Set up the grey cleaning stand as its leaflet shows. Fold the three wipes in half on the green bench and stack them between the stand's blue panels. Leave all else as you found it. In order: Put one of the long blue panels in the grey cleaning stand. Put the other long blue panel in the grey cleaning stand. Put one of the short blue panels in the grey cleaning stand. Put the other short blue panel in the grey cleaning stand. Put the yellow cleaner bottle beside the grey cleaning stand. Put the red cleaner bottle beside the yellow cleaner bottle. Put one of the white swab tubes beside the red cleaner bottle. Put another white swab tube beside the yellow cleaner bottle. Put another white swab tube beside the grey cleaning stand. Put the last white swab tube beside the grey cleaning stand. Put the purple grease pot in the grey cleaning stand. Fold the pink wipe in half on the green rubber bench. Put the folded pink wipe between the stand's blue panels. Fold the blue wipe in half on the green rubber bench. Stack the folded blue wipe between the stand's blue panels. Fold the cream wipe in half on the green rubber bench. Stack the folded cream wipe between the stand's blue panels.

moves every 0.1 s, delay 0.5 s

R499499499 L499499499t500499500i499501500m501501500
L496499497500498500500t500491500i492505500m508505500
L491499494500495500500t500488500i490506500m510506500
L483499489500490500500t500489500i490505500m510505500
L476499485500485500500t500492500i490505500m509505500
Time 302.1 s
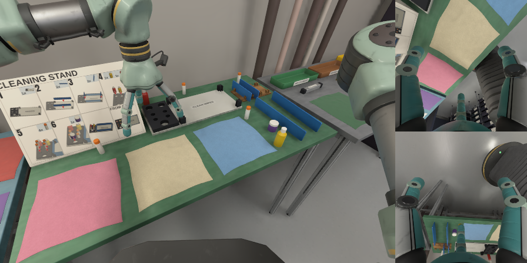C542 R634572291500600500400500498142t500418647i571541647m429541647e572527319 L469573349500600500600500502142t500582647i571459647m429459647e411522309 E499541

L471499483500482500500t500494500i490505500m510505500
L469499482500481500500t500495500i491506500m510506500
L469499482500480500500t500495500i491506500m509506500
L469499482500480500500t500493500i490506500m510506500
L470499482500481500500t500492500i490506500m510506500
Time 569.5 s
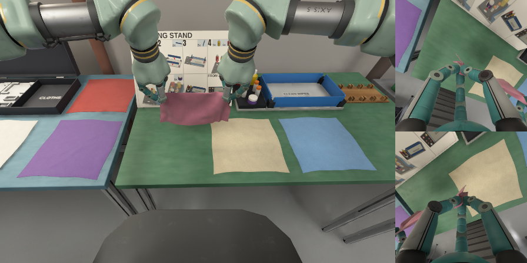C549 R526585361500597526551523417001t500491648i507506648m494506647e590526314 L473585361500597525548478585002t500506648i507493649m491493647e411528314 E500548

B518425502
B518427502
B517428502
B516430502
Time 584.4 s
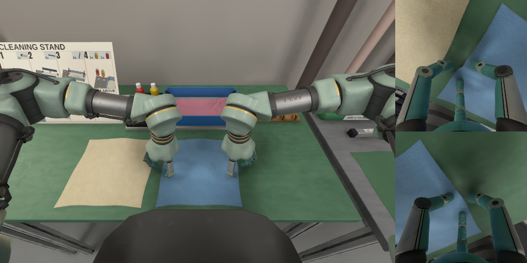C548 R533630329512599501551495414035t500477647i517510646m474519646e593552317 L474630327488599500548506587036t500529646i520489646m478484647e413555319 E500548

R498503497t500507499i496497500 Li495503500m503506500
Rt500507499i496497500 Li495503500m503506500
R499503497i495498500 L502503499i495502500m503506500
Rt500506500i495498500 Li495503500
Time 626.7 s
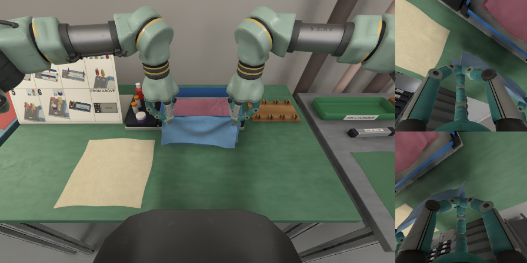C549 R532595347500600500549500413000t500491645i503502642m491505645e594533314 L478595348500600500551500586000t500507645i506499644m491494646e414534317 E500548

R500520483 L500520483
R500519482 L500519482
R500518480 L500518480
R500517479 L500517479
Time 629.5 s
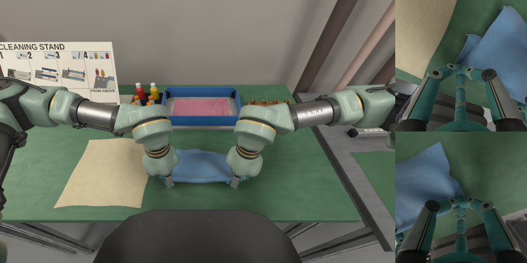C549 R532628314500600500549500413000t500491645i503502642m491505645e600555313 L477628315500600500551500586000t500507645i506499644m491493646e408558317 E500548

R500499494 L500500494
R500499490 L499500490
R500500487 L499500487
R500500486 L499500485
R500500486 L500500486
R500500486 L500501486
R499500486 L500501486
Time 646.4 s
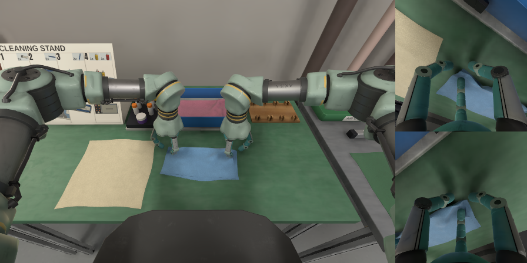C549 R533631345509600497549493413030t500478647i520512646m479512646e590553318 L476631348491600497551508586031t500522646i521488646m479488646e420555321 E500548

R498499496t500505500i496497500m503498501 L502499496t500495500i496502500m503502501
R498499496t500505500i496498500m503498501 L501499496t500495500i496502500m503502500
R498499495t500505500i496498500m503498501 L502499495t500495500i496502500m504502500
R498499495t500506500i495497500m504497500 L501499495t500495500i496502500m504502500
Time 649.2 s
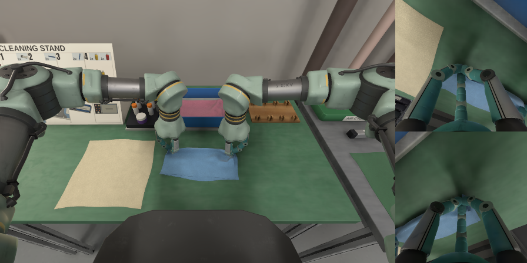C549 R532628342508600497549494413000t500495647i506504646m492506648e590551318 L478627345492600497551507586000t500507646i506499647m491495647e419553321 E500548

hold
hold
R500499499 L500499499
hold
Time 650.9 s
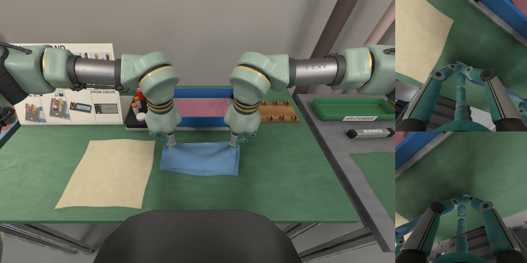C549 R532607337504599512549509413000t500495647i506504646m492507648e598538313 L478607338496599512551492586000t500507646i506499647m491495647e412539317 E500548

R500488507 L500488507
hold
hold
hold
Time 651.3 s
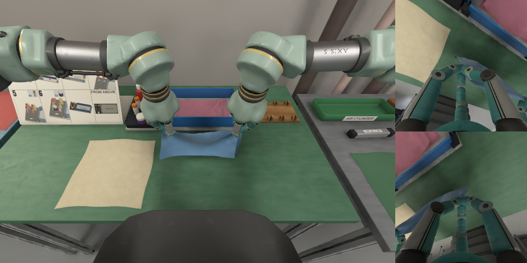C549 R532595341501597523549520415000t500495647i506504646m492507648e599532311 L478595342499597523551481584000t500507646i506499647m491495647e410533315 E500548

hold
hold
hold
hold
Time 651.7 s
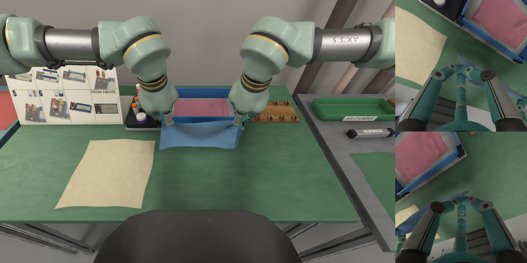C549 R532592343501597526549522416000t500495647i506504646m492507648e599531310 L478592344500597526551478583000t500507646i506499647m491495647e409532314 E500548

hold
hold
hold
hold
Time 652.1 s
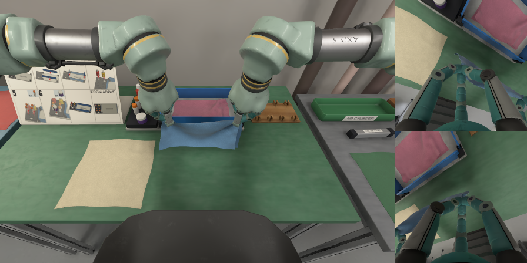C549 R532592343501597526549522416000t500495647i506504646m492507648e599531310 L478592344500597526551478583000t500507646i506499647m491495647e409532314 E500548

hold
hold
hold
hold
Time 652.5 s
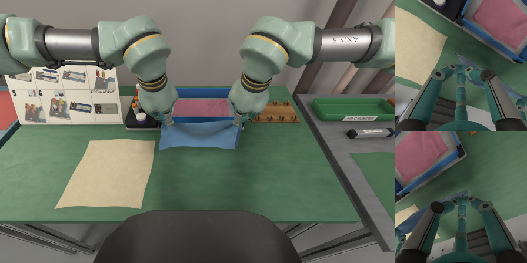C549 R532592343501597526549522416000t500495647i506504646m492507648e599531310 L478592344500597526551478583000t500507646i506499647m491495647e409532314 E500548

R500499500 L500499500
R500500506 L500500506
R500501514 L500502515
R499504525 L501504526500500501500
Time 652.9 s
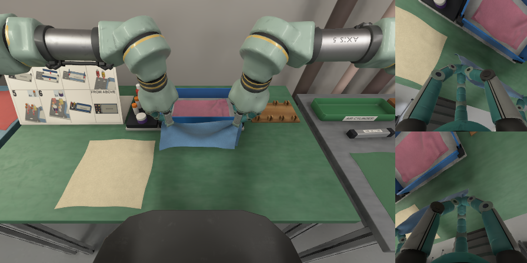C549 R532592343501597526549522416000t500495647i506504646m492507648e599531310 L478592344500597526551478583000t500507646i506499647m491495647e409532314 E500548

R499507533500500499500 L501507533
R499509537 L501508536
R499509537501500499500 L501510536501499501500
R500510534 L500510534
R500511532501500499500 L500511532
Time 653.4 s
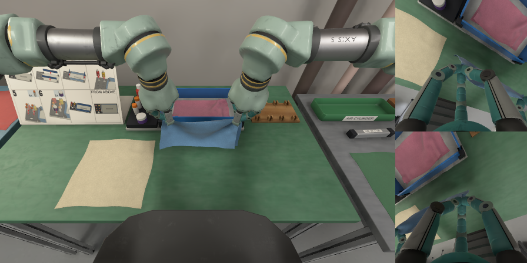C549 R532593348501597526549522416000t500495647i506504646m492507648e598531311 L478593349500597526551478583000t500507646i506499647m491495647e411532315 E500548

R501513530 L500513530500500501500
R500514528501500499500 L500515529
R500515527501501499500 L500515527501500501500
R500514526 L500514526501500501500
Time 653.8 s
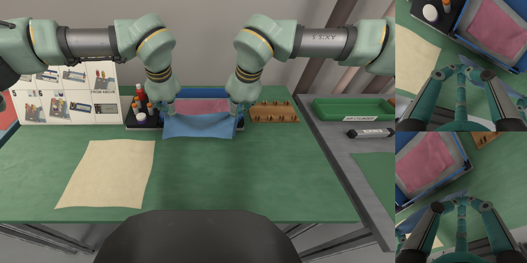C549 R532596360502597526549521415000t500495647i506504646m492507648e593534314 L479596360499597525551479583000t500507646i506499647m491495647e415535317 E500548

R500511526501501499500 L501511525
R500509524501500499500 L500509525501499501500
R500507524 L501507524502499501500
R499507523502500499500 L500507523
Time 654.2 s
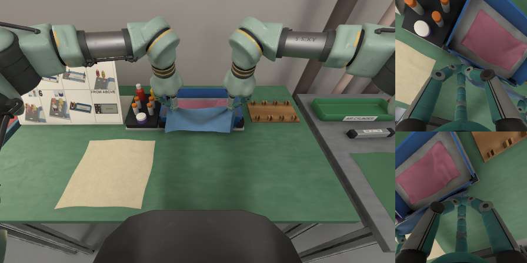C549 R532601371503597526549521415000t500495647i506504646m492507648e588538317 L479601371498597525551480583000t500507646i506499647m491495647e421539320 E500548

R500507522 L500508521502500501500
R500508521502500498500 L500508520502500501500
R500509519502500499500 L500508519502500501500
R499510518502500499500 L500509518502500501500
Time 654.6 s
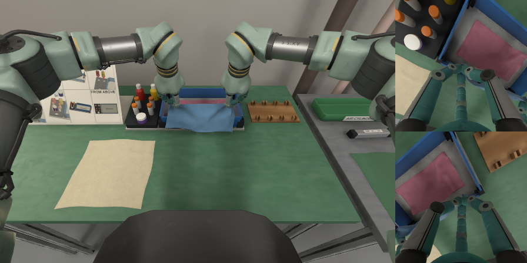C549 R532606380504596526549521415000t500495647i506504646m492507648e583541319 L479606381496597526551480584000t500507646i506499647m491495647e427542322 E500548

R500509517503501499500 L500510517502500501500
R500509516 L500510516503500501500
R500510514502500499500 L500510514
R500510513 L500511513502500501500
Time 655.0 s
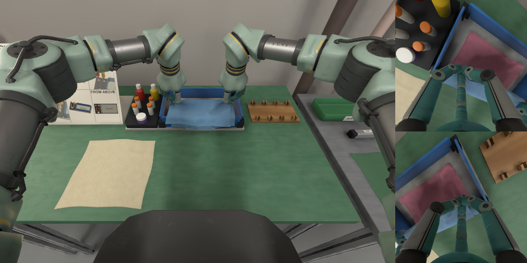C549 R532609389506596528549521415000t500495647i506504646m492507648e577544321 L479609389495596527551479583000t500507646i506499647m491495647e432545323 E500548

R500510512 L500510512
R500510510501500500500 L500509511
R500510510 L500510509
R500509508 L500510508
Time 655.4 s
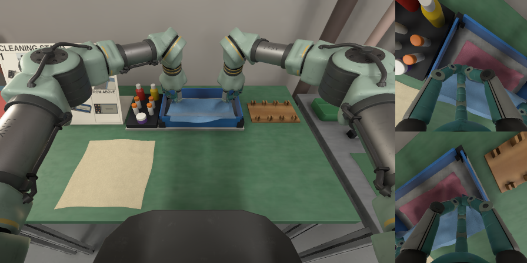C549 R532613395507595530548523416000t500495647i506504646m492507648e572548323 L479613396494595530551477583000t500507646i506499647m491495647e438549324 E500548

R500508506 L500508506
R500505503 L499506503
R499502501
hold
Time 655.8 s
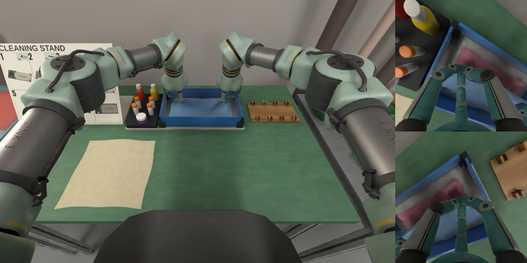C549 R532617400507595531549523416000t500495647i506504646m492507648e567552324 L479617401493595531551477583000t500507646i506499647m491495647e444553325 E500548

R500499498
L499498498
hold
hold
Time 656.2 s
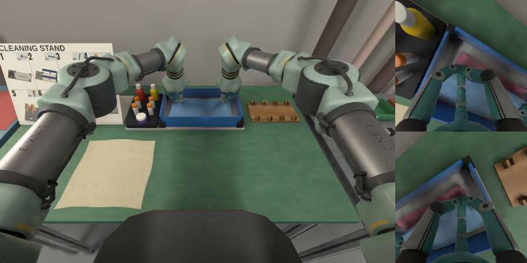C549 R532621403507595531549524416000t500495647i506504646m492507648e564554324 L479621404493595531551477583000t500507646i506499647m491495647e447555325 E500548

hold
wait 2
R501498497 L499498496
hold
hold
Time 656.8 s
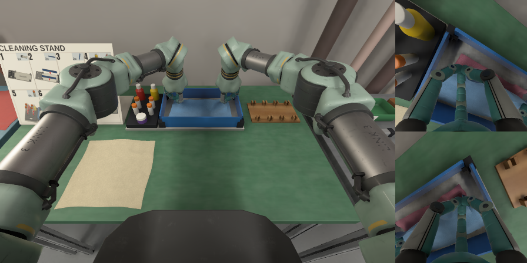C549 R532621403507595531549524416000t500495647i506504646m492507648e564554324 L479621404493595531551477583000t500507646i506499647m491495647e447556325 E500548

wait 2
R500499499t500514491i484491488m518488487 L500499500t500488493i481509487m520511487
R499500501t500502496i495497495m507494493 L500500501t500498497i493502494m509505494
R498500502t500489499i507504499m495501498 L501500502t500510500i507494498m496497498
R498499502t500485500i512507501m490504499 L502499501t500513500i511491499m491494499
R497498502t500484501i513508502m489506501 L503498501t500514501i512490500m490494500
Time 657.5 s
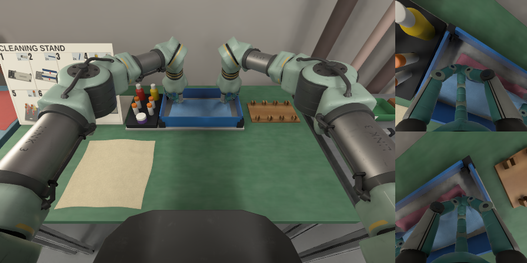C549 R533621403507595531549524416000t500495647i506504646m492507648e564554324 L479621404493595531551477583000t500507646i506499647m491495647e447555325 E500548

R497497501t500492500i508505501m493504501 L503498500t500507501i508494501
R497497501t500498500i503502500 L502498500m497498501
R497497501 L503498500t500499500
R497498501 L502498501t500499500
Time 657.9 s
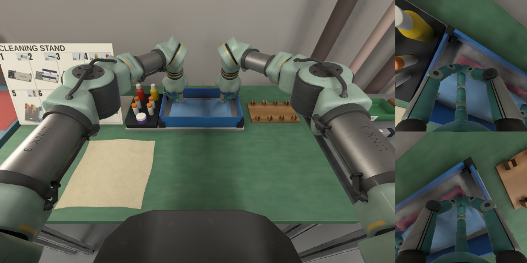C549 R532621404507595531549524416010t500486646i511506645m489507645e562555324 L480621405493595531551477583011t500515646i511495645m488493645e450556325 E500548

R497498501 L503498501
R498498501 L502497500
R498497501 L502497500
R499498501 L500497500
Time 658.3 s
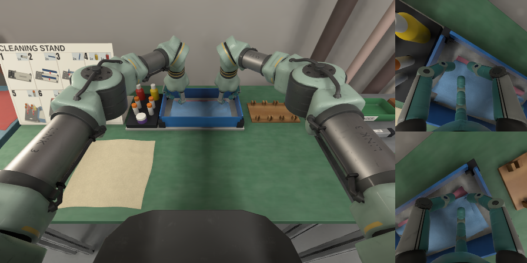C549 R531621406507595531549524416027t500478646i518511646m482511646e559555324 L481621406493595531552477583027t500522647i519489646m481489647e453557324 E500548

R500497500 Le541508491
R500498499
hold
hold
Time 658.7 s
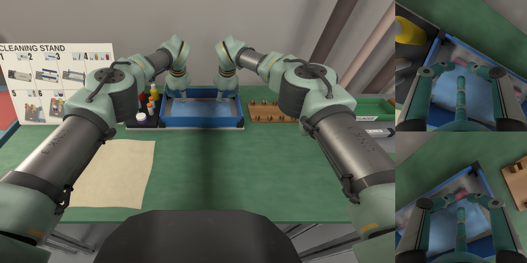C549 R530621407507595531549524416027t500479646i518511646m482511646e555556324 L482621408493595531551477583027t500521647i519489646m481489647e460558324 E500548

L497498494e502502499
hold
hold
hold
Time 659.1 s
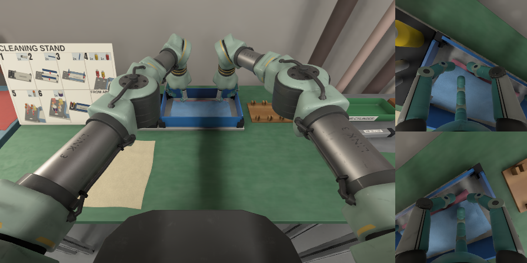C549 R530620408507595531549524416027t500479646i518511646m482511646e552556324 L482621409494595531552477582027t500521647i519489646m481489647e470559321 E500548

hold
hold
hold
R501498495
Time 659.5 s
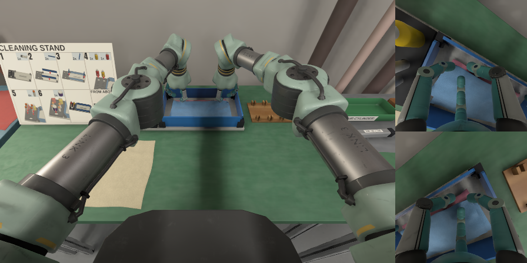C549 R530620408507595531549524416027t500479646i518511646m482511646e552556324 L482621409493595531552477583027t500521647i519489646m481489647e472559321 E500548

hold
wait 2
L500499492499499501500e489500502
L502501488e480501506
L504503484497499503500e481500504
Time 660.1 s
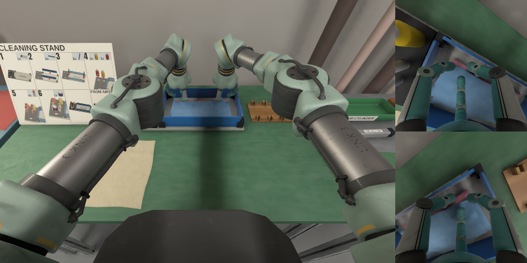C549 R530620408507595531549524416027t500479646i518511646m482511646e553556324 L482620409493595531551477583027t500521647i519489646m481489647e472559321 E500548

L504504482497499503500e492502503
L504505482496499505500e515505496
L504503483496499504500e529507491
L503505486e525509494
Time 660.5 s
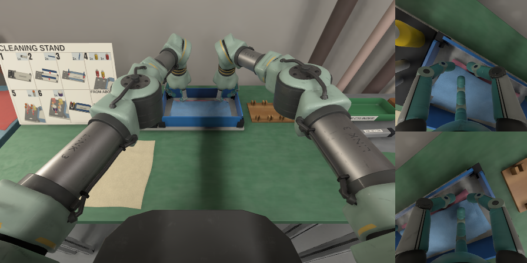C549 R530620408507595531549524416027t500479646i518511646m482511646e553556324 L482621409493595530551478583027t500521647i519489646m481489647e468559322 E500548

L502505488498499501500e508506498
L500504491e493503501
L498504492500500500500e490504502
L497503493e492503503
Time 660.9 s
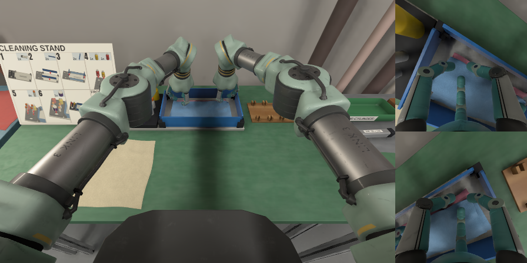C549 R530620408507595531549524416027t500479646i518511646m482511646e554556324 L485623404487596526551484585027t500521647i519489646m481489647e470560322 E500548

L499502493e495503501
L498501494
L499499494
hold
